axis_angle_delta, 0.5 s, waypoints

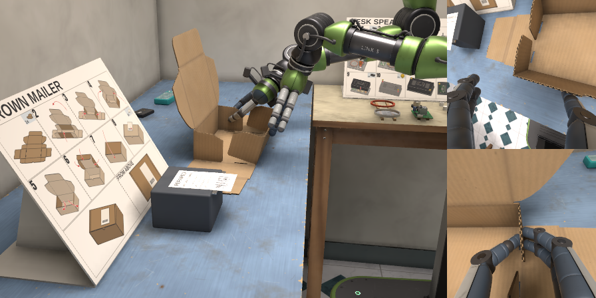R 551 -112 843, 75 -3 -66, -4 -100 0, 0, tips 0 -6 144, 12 8 146, -12 8 146. L 432 113 890, 34 40 -85, 6 -91 -41, 126, tips 0 75 145, 12 -74 146, -12 -74 147. Base. Camera 431 1221 1252, 10 -93 -35, -99 -11 -1

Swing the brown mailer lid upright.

right position: -0.5 0.3 -0.7; rotation: -0.06 -0.92 -0.39 10.0; thumb: 0.0 1.1 -0.5; index: 0.0 -1.0 -0.4; middle: 0.0 -1.2 -0.5
left position: 1.8 0.4 -0.1; rotation: 0.15 -0.08 -0.99 1.8; thumb: 0.0 0.0 0.0; index: 0.0 0.1 0.0; middle: 0.0 0.0 0.1
